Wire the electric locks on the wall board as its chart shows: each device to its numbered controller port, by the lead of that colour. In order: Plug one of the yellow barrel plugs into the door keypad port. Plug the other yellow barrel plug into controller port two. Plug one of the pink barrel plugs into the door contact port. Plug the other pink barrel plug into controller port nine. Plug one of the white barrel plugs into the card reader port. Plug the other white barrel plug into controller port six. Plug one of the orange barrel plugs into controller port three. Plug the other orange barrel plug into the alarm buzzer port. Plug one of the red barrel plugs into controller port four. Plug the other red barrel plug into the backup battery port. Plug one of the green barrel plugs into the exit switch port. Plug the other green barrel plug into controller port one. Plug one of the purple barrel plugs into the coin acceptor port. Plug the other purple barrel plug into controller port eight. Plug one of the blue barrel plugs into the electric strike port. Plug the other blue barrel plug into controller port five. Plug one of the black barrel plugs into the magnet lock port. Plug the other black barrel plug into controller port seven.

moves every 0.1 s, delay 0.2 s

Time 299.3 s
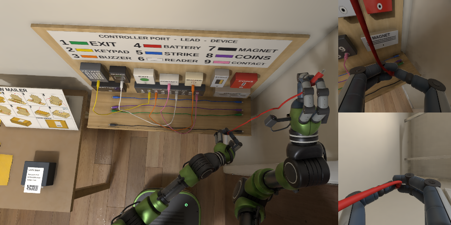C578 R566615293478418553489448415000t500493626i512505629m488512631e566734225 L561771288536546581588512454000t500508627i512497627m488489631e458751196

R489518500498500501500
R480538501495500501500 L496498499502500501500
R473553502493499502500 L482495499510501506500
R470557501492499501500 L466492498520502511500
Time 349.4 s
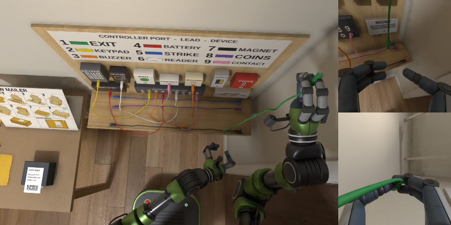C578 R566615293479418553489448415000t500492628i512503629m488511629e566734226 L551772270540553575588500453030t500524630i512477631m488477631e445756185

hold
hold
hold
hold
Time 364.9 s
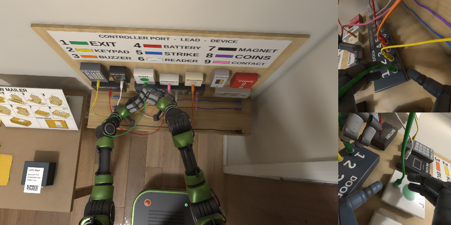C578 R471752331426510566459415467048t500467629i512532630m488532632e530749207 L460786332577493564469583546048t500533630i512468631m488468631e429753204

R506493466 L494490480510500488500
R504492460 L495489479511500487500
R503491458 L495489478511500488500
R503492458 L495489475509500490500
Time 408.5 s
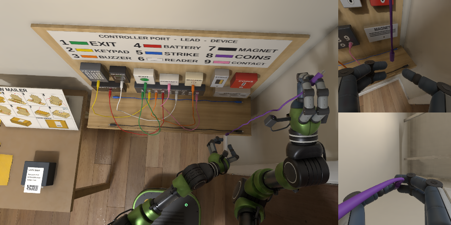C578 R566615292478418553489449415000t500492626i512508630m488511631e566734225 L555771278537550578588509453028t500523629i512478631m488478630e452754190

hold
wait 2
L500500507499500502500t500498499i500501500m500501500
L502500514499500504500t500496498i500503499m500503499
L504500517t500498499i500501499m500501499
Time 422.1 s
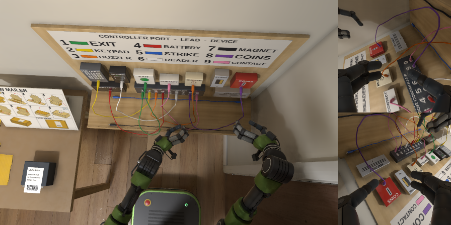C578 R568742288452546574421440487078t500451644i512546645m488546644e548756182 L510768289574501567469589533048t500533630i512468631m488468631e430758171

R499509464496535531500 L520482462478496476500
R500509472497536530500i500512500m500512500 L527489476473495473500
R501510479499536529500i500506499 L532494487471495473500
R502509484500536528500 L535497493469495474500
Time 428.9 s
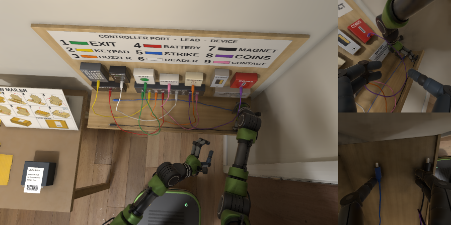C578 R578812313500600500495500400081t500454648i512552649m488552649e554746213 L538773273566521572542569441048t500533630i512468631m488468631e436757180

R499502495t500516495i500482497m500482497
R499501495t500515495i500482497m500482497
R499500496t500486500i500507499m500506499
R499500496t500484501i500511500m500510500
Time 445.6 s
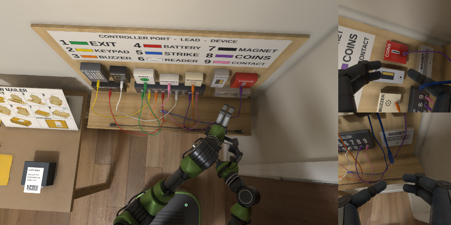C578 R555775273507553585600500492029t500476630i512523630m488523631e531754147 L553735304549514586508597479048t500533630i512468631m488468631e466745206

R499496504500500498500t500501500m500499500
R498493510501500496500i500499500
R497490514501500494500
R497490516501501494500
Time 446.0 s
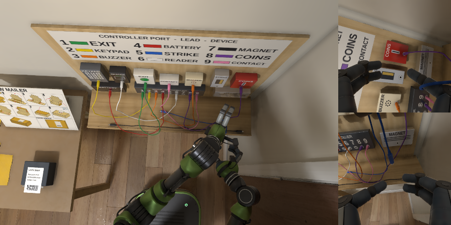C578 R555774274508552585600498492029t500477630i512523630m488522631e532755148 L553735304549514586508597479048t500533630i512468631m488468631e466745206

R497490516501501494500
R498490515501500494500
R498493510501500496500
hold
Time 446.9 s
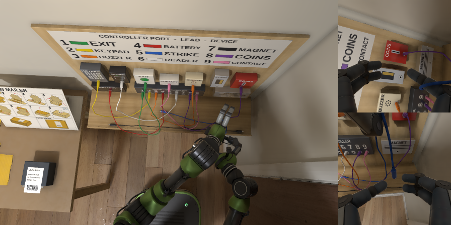C578 R554770281513550586599490491028t500477630i512522630m488522631e535756152 L553735304549514586508597479048t500533630i512468631m488468631e466745206

R499499513499500497500
R499499514499499497500
R500499514499499497500
R500499513
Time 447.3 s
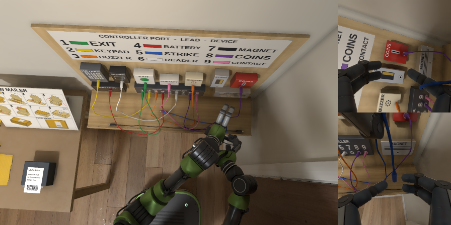C578 R554770285514550585599487491026t500478630i512521630m488521631e537757156 L553735305549514586508597479048t500533630i512468631m488468631e466745206

R499499509500500498500
hold
R499499501
Rt500504500i500496500m500496500
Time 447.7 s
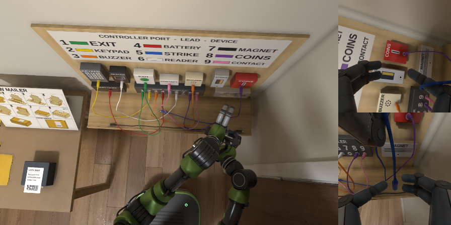C578 R554770289515550585599485492026t500478630i512521630m488521631e538757159 L553735305549514586508597479048t500533630i512468631m488468631e466745206

Rt500505500i500495500m500495500
Rt500505500m500495500
Rt500505500i500495500m500495500
Rt500505500i500495500m500495500
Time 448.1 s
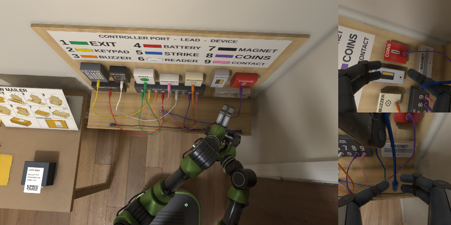C578 R555770289515550585598485492017t500483630i512517630m488517631e538757159 L553735305549514586508597479048t500533630i512468631m488468631e466745206

Rt500505500i500495500m500495500
Rt500505500i500495500m500495500
Rt500505500i500495500m500495500
Rt500501499i500499500m500499499 Lt500501500
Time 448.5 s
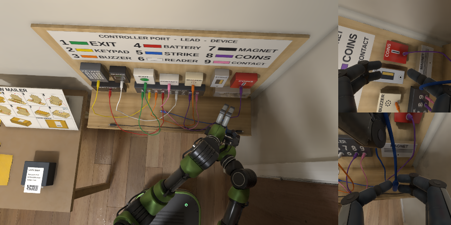C578 R555770289515550585599485492008t500487630i512512630m488512631e538757159 L553735305549514586508597479048t500533630i512468631m488468631e466745206

Rt500506495i500497497m500495496
Rt500512491i500492495m500491494
Rt500515489i500489493m500488493
Rt500512492i500491495
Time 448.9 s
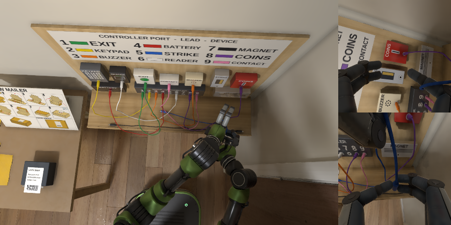C578 R555770289515550585599485492004t500489629i512510630m488511630e538757159 L553735305549514586508597479048t500533630i512468631m488468631e466745206

Ri500493496m500486493 Lt500499500
Rt500509495i500495497m500485492
Rt500511493i500494496m500487493
hold
hold
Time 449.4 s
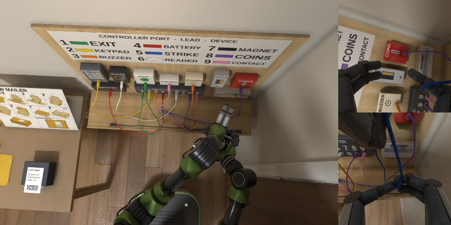C578 R554770289515550585598485492000t500493626i512506628m488512631e539757159 L553735305549514586508597479048t500533630i512468631m488468631e466745206

L490505498491497497500t500509512i500492511m500492511
L481512497483493493500t500518518i500487515m500487515
L474517496476490491500t500518516
L471519496474489491500t500509508i500492506m500492506
L470520495473489492500t500500501
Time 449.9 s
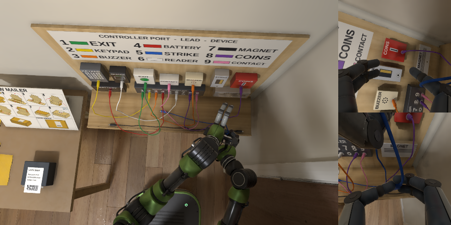C578 R555770289515550585598485492000t500493626i512505628m488512631e539757159 L550737304547519586512595472066t500543641i512460640m488460640e465745207

L470521495474489491500t500497498
L470523490475488489500
L470524486478487486500t500499498
L471525479482485483500
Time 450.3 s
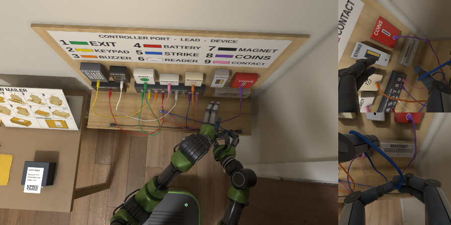C578 R554770289515550585599485492000t500493626i512505627m488512631e538757159 L541744303539541583527581447081t500550647i512452646m488452646e462745208

R499497499501499499500 L474525474486484480500
R502488500508496493500 L476524471488483479500
R506479501515492486500 L477524471489483478500
R509472502521490480500 L478523471488483478500
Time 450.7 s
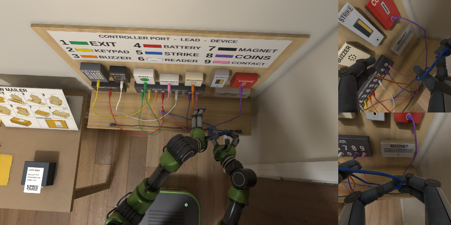C578 R554770289515550585598485492000t500493626i512505627m488512631e538757159 L531753297534552578550560438081t500549645i512452646m488452646e455750203

R511469502523489477500 L478523472488483478500
R511468503524489476500 L479522472487484478500
R511467503524490476500 L480521474487485480500t500495500i500505500m500505500
R511467504523491475500 L486515482491489486500t500488489i500513489m500513489
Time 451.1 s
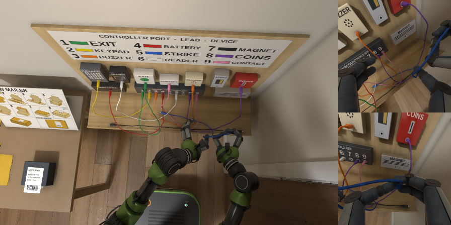C578 R557762290513529595594467497000t500493626i512505627m488512631e537757157 L524761287532555577575535444081t500549645i512452646m488452646e444755190

R511467504523492475500 Lt500488488i500513488m500513488
R511468504523493474500 L497502496499498497500t500488486i500512486m500512486
R511467504523494474500 Lt500489492i500510493m500510493
R510464504523496474500 Lt500489496i500510496m500510496
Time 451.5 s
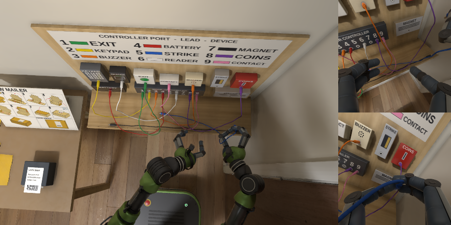C578 R561750292506499600582443495000t500493626i512505627m488512631e537757158 L519767281532558575587515452057t500539638i512464638m488464638e437757181

R509461504523498474500 L500499499t500499498i500501498m500501498
R507458503523500474500 Lt500495498i500504499m500503499
R506455503523502474500 L501499499t500498500i500501500m500501500
R505451504524505475500 L508501496500500499500t500496499i500503500m500503500
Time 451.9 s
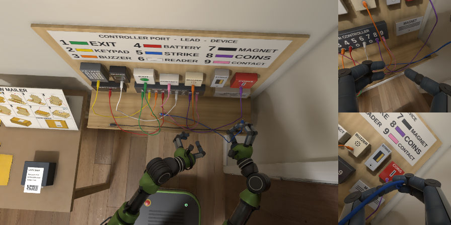C578 R565736294494469595559422478000t500493626i512505627m488512631e538757163 L519767280532558575587514453038t500528629i512473630m488474630e436757181

R504448504524507475500 L517502493500500498500t500497499i500502499m500503499
R502445504524509476500 L523503491500499497500t500499500i500501500m500501500
R502443503524511478500 L526504490500499496500t500498500i500502500m500501500
R501441502523511480500 L526504490500499496500t500500501i500500501
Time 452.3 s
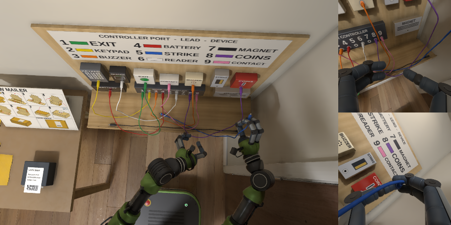C578 R566722295488449585537418457000t500493626i512505627m488512631e540758166 L521767280532557575587513453031t500524628i512476630m488476630e437757181

R501441501521511481500 L526504490500500496500t500498500i500502500m500502500
R500444501517509484500 L526503490499500496500t500501501i500500501m500500501
R500449500514507487500 L526503490499500496500
R500454499511504491500 L526503490500500496500
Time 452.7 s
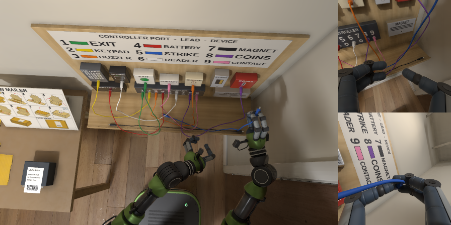C578 R567700296481431569507428430000t500493626i512504627m488512631e544757174 L532769277534556576588509454028t500523629i512477630m488477630e439757182

R500460499509503493500 L526504490500500496500
R499466498507501495500 L525504489500500496500
R499471498505501496500 L526503489499501496500
R499475498504500497500 L526503490500501496500
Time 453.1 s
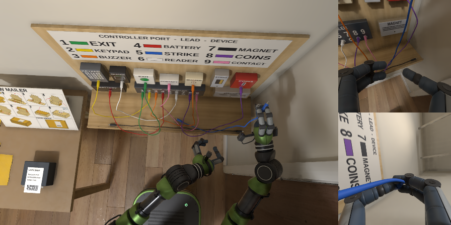C578 R567686296477425562497437422000t500493626i512504627m488512631e546757179 L540770274536555575589505454030t500524630i512477631m488477631e441757183

R499476498503500497500 L524503490500501496500
R499477498 L517502493
R498477498502499498500 L508501496500500498500
R498477498 L502500498
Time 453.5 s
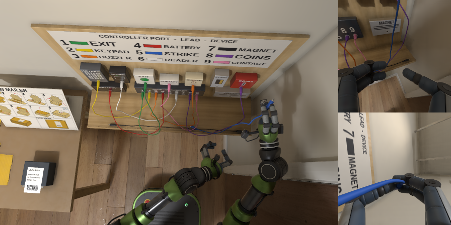C578 R567677296474423558494441419000t500493626i512504627m488512631e549756184 L549772271539554575589501454030t500524630i512477631m488477631e445756184

R498477498501499499500
R498477497501499499500
R498477497
R498477497
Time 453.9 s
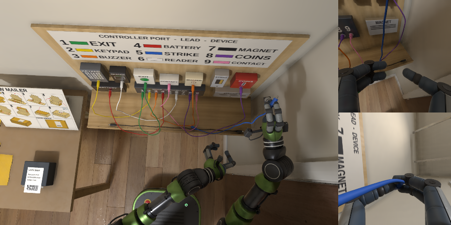C578 R567670296473422556494443418000t500493626i512504627m488512631e551755188 L551772270539553575589500454030t500524630i512477631m488477631e445756185

R498477498501500499500
R498475498
R498472497501500499500
R498465496501500499500
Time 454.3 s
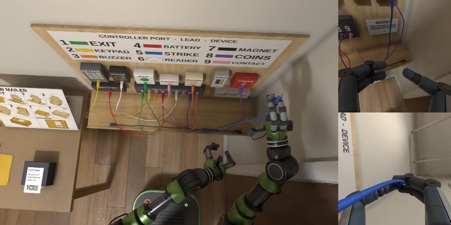C578 R567661295471422555494444418000t500493626i512504627m488512631e554753194 L551772270540553575589500454030t500524630i512477631m488477631e445756185

R498458496501500499500
R498448496501501499500
R497442495501502500500
R497438495502503501500
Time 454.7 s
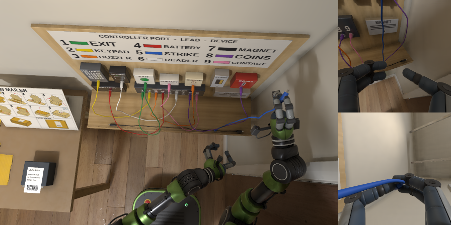C578 R567651295471422555493445417000t500493626i512504627m488512631e557751199 L551772270540553575589500454030t500524630i512477631m488477631e445756185

R496436494502504502500
R496435495503505503500
R497438494503506504500
R497456495
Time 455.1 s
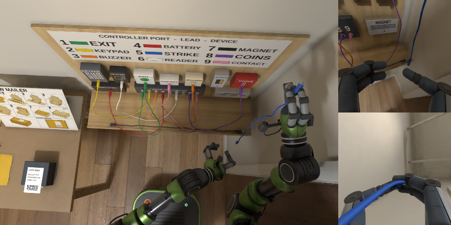C578 R566632294473421554491446416000t500493626i512504627m488512631e563743213 L551772270540553575589500454030t500524630i512477631m488477631e445756185

hold
hold
R499497498
hold
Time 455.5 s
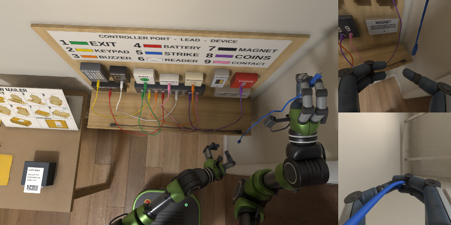C578 R566616293478418554489448416000t500494626i512504627m488512631e566734225 L551772270540553575589500454030t500524630i512477631m488477631e445756185

hold
hold
hold
R497499499
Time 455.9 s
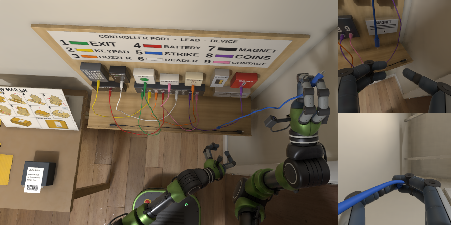C578 R566615292478418554489448416000t500494626i512504627m488512631e566734225 L551772270540553575589500454030t500524630i512477631m488477631e445756185

hold
hold
hold
hold
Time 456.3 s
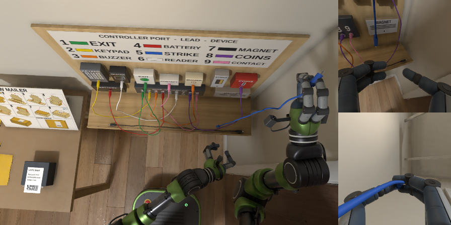C578 R566615293478418554489448416000t500494626i512504627m488512631e566734226 L551772270540553575589500454030t500524630i512477631m488477631e445756185

hold
hold
hold
hold
